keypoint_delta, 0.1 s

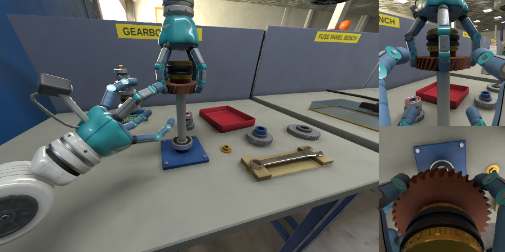R -21 54 317, 0 100 -1, 79 -1 -62, 91, tips 0 -53 124, 53 0 123, 0 51 123, -52 0 123. L -78 78 250, 59 -29 75, 43 -67 -61, 93, tips 0 53 123, 53 0 123, 0 -53 123, -53 0 123. Base. Camera 259, 0 46 89, 100 0 0

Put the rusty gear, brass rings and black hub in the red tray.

R502441501511500493487502511t500533494i447500483m500449482r551500482 L497500494499499499499499500t500501500i500500500m500500500r500500500 B500500500
